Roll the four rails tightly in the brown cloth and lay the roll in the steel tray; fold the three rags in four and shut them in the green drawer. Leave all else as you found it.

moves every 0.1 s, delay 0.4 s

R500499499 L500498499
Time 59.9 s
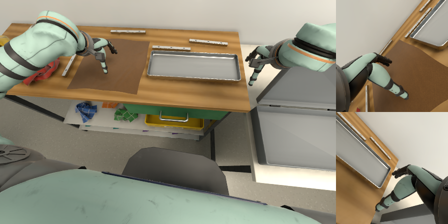C567 R564588320500600500517500598080t513490603i518589604m503590605e613506258 L441594341500600500483500401080t513510603i518411604m503411605e376563276 E510558

hold
R497499499499502503500
R493500499498504507500
R488501500496506511500e497500505
R482501501495509516500e495500507
R476499502493513521500e496503508
R470497504491516525500e495503510
R466494506490520529500e494505512
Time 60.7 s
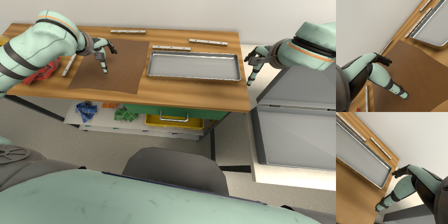C567 R563588320495600498520503598080t513490603i518589604m503590605e613507259 L441594341500600500483500401080t513510603i518411604m503411605e376563276 E510558

R461490509488523534500e494505512
R457484513486526538500e493506513
R455477519484529542500e493509514
R456469525481533545500e491509515
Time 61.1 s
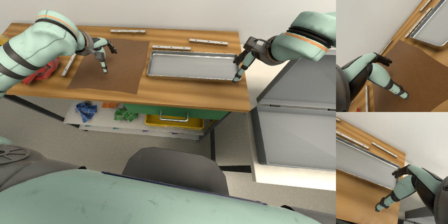C567 R551588321464593492535522591080t513490603i518589604m503590605e610507262 L441594341500600500483500401080t513510603i518411604m503411605e375563276 E510558

R460462531478536548500e492512515
R465457538476537552500e490512516
R474455544474539555500
R485455550472540556500
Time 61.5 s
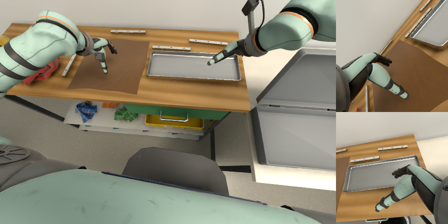C567 R531581328418558499543562566080t513490603i518589604m503590605e607510268 L441594341500600500483500401080t513510603i518411604m503411605e376563276 E510558

R497458553470540558500
R510465553468540560500
R521475551467540562500
R529487547468540561500
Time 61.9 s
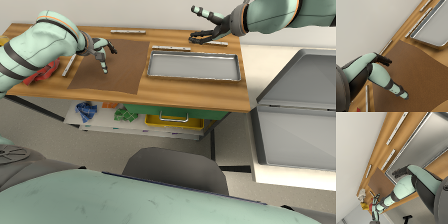C567 R515561347410494542502598519080t513490603i518589604m503590605e602514275 L441594341500600500483500401080t513510603i518411604m503411605e376563276 E510558

R534499541468540560500
R535512532469539559500
R534523523471538556500
R530531513472537553500e487519511
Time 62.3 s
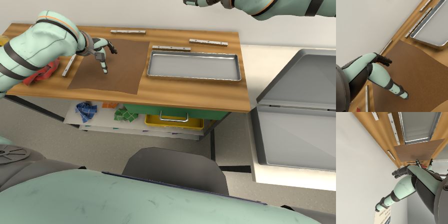C567 R522545375483475595418557501080t513490603i518589604m503590605e596522283 L441594340500600500483500401080t513510603i518411604m503411605e376563276 E510558

R525537505473536549500e487515509
R518538497475535544500e487515508
R512538491476533539500e488514507
R506536487477530534500
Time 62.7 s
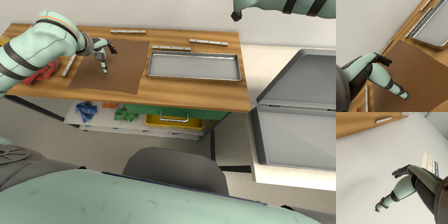C567 R538555388539533586412485545080t513490603i518589604m503590605e591530287 L441594340500600500483500401080t513510603i518411604m503411605e376563276 E510558

R501531484479527529500
R499526483481524524500
R497522484484520520500
R496517486487516516500
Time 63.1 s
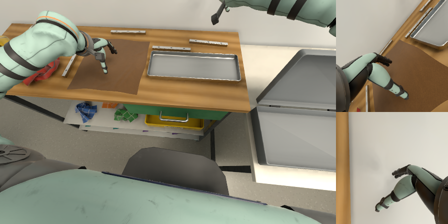C567 R545574385533584543465469588080t513490603i518589604m503590605e587536290 L441594340500600500483500401080t513510603i518411604m503411605e376563276 E510558

R497512488489512511500
R497506491493508507500
R498502495496504504500
R500500497
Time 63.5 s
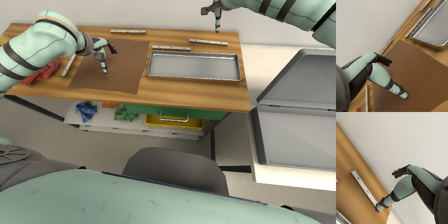C567 R543585379512598513503487599080t513490603i518589604m503590605e584539291 L441594340500600500483500401080t513510603i518411604m503411605e376563275 E510558

hold
hold
hold
hold
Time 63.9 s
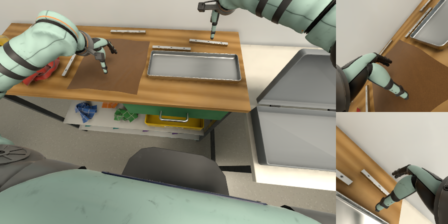C567 R541589375500600500517500599080t513490603i518589604m503590605e583541292 L441594340500600500483500401080t513510603i518411604m503411605e376563275 E510558

hold
R501497498
R501497497
hold
R501498498
hold
R501499499t500502501i500498501m500498500
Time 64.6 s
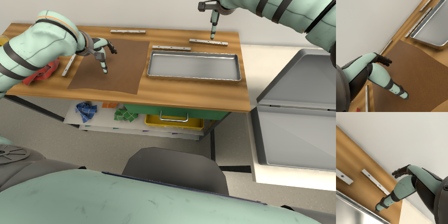C567 R541589375500600500517500599080t513490603i518589604m503590605e583540292 L441594340500600500483500401080t513510603i518411604m503411605e376563275 E510558

R501501501t500507502i500496501m500497500
R502504503t500501500i500499500m500498500
R502506504t500503501i500498501
R502507504t500511502i500494502m500496501
R502507504t500503500i500497500m500498500
R502507504t500503500i500496500m500495500
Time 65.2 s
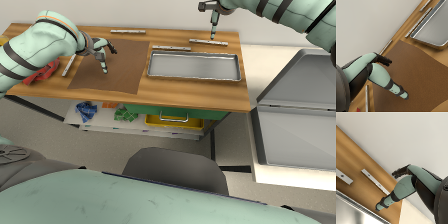C567 R541589375500600500517500599080t513493604i518586605m503588605e583541292 L441594340500600500483500401080t513510603i518411604m503411605e376563276 E510558

R502506504t500500499i500500499
R502506504t500502500i500500499m500495500
R502506504t500503499i500497498m500495500
R502506504t500503500i500497498m500495500
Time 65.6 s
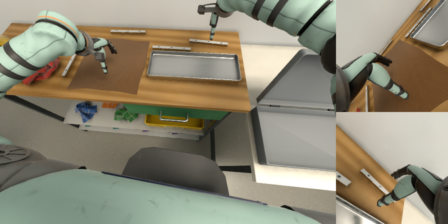C567 R542593378500600499517500599072t513499605i518582606m503585606e580544293 L441594340500600500483500401080t513510603i518411604m503411605e376563275 E510558

R502506504t500503500i500504499m500495500
R502507504t500505500i500512499m500495500
R502507504t500504500m500495500
R501506503t500504500m500495500
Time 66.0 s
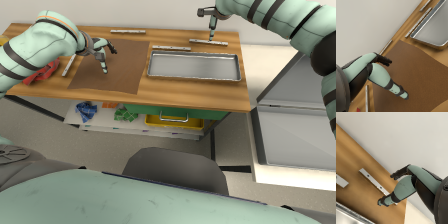C567 R543597380500600499517500599064t513501605i517576607m504579605e578546293 L441594340500600500483500401080t513510603i518411604m503411605e376563275 E510558

R501505501t500504500m500495500
R501505500m500495500
R501505499t500503500m500496500
R501505498t500503500m500495500
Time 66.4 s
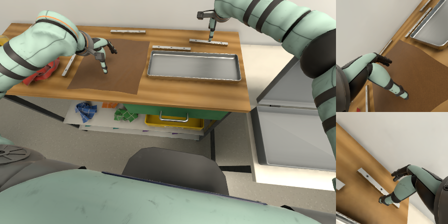C567 R543600383500600499517501599061t513505605i518586605m504573605e575548294 L441594340500600500483500401080t513510603i518411604m503411605e376563275 E510558

R501505498t500503500
R500505498t500503500m500496500
R500505498t500503500m500497500
R501505498t500503500
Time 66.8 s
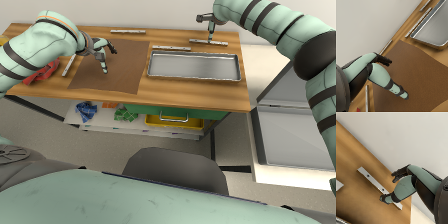C567 R543603383500600500517500599056t513509605i517585605m504568605e574550294 L441594340500600500483500401080t513510603i518411604m503411605e376563275 E510558

Rt500503500
Rt500503500
Ri500499500m500499499
Rt500512498i500492502m500495499
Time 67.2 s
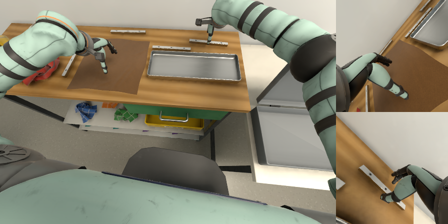C567 R543606383500600500517500599050t513512605i517585605m504564605e573551294 L441594340500600500483500401080t513510603i518411604m503411605e376563275 E510558

Rt499501500i500498500m500501500
Ri500496499m500502501
Ri500497498
Rt500498500m500501500
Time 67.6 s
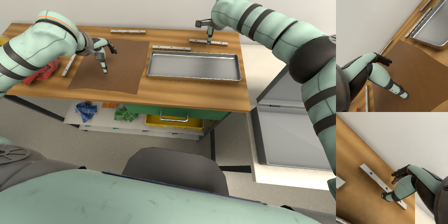C567 R543607383500600500517500599046t513515605i517585606m504562605e573552294 L441594340500600500483500401080t513510603i518411604m503411605e376563275 E510558

Ri500494499
Ri500489500
Ri500488500
R501499498t501509498i500496500m500496499
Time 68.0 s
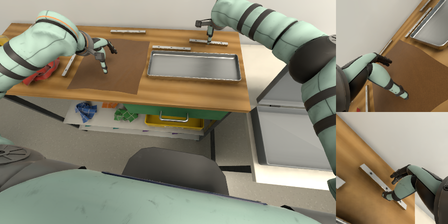C567 R543607383500600500517500599040t512517605i517577606m504563606e573552294 L441594340500600500483500401080t513510603i518411604m503411605e376563275 E510558

R501500498t501500500i500499500m500499500
R501501499t500499500i500498500
R501502499i500496500
R500502498i500498500
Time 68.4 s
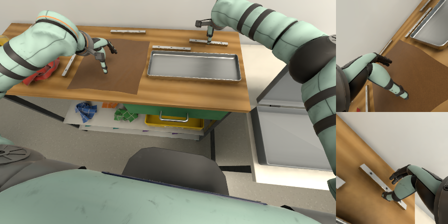C567 R543607383500600500517500599036t512516604i517566606m504563605e573552294 L441594340500600500483500401080t513510603i518411604m503411605e376563275 E510558

R500502498i500498500
R500502498t500501500
R501502498t500504500i500497500m500499500
R501502498t500501500i500499500
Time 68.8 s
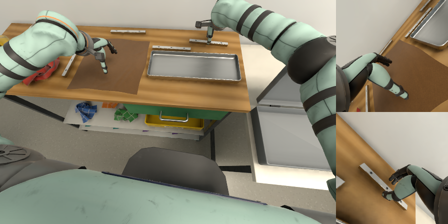C567 R543608383500600500517500599032t513518604i517563606m504561605e573552294 L441594340500600500483500401080t513510603i518411604m503411605e376563275 E510558

R501502498
R501502498
R501501498
hold
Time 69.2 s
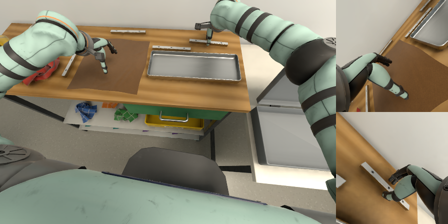C567 R543610383500600500517500599029t513519604i517561606m504561605e572553294 L441594340500600500483500401080t513510603i518411604m503411605e376563275 E510558

hold
Rt500503500i501495500m500496500
Rt500504500m500495500
Ri500494500m500495500
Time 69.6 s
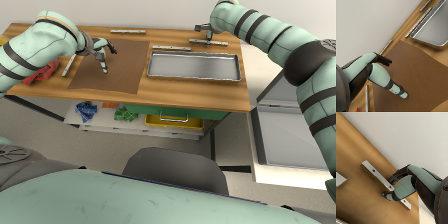C567 R543611383500600500517500599030t513518604i517561606m504561605e572554294 L441594340500600500483500401080t513510603i518411604m503411605e376563276 E510558

Rt500504500i500494500m500495500
Rt500503500i500494500m500495500
Rt500504500i500493499m500495500
Ri500493499m500495500
Rt500504500i500494500m500495500
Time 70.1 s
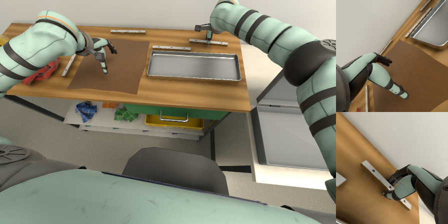C567 R543611383500600500517500599023t513521604i518557606m504556605e572554294 L441594340500600500483500401080t513510603i518411604m503411605e376563276 E510558

Rt500502500i500498500m500499500
Rt501515495i499491496m500496498
Rt503527488i499483491m500492495
Rt504532484i498479489m500489494
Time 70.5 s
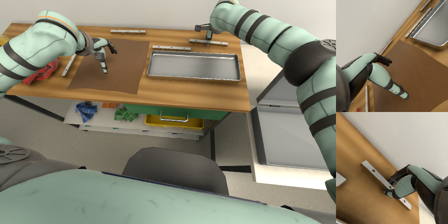C567 R543611383500600500517500599013t513525604i518551605m504551605e572554294 L441594340500600500483500401080t513510603i518411604m503411605e376563275 E510558

hold
Rt504532484i495480490m501488495
hold
Ri497479490m501488494
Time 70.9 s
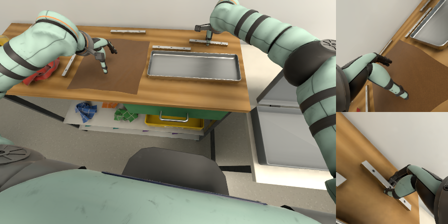C567 R543611383500600500517500599010t513527604i519549605m504549605e572554294 L441594340500600500483500401080t513510603i518411604m503411605e376563276 E510558

hold
hold
R501495498
R501492497
